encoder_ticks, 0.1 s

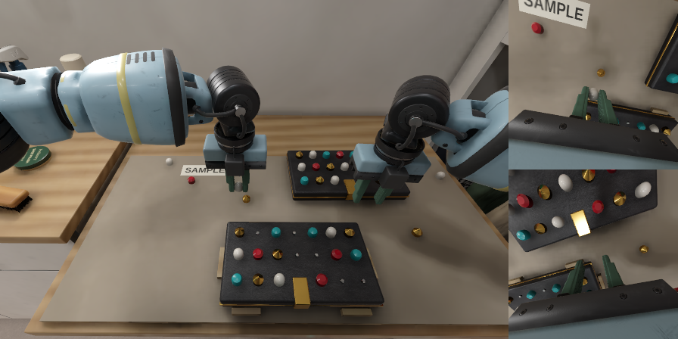R joints 102 48 -74 109 -96 99 -116, 479 -236 92, -1 0 -100, -8 -100 0, 34. L joints 122 16 -100 89 -83 83 -109, 509 34 93, 0 0 -100, -1 -100 0, 18. Torso joints 426. Base. Head 0 46. Camera 184 0 476, 70 0 -72, 0 -100 0
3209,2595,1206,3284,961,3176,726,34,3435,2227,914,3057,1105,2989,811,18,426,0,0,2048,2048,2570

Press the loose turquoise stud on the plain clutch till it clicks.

3228,2638,1188,3221,968,3158,653,34,3441,2224,911,3085,1111,2984,842,0,426,0,0,2048,2049,2570
